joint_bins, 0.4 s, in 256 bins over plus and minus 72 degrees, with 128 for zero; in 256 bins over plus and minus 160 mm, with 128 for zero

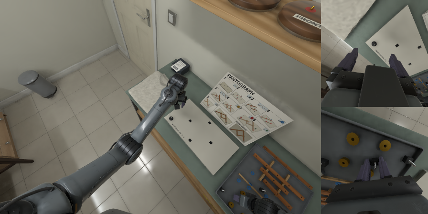R joints -48 39 22 110 -64 -42 78, 149 -457 24, 0 0 -100, 16 99 0, 27. L joints 34 -14 -21 70 2 -106 22, 571 9 201, 0 0 -100, 0 -100 0, 94. Torso joints 572. Base. Camera 220 14 864, 42 10 -90, 23 -97 0

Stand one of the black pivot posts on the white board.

128 128 128 128 128 128 128 48 128 128 128 128 128 128 128 255 128 128 128 128
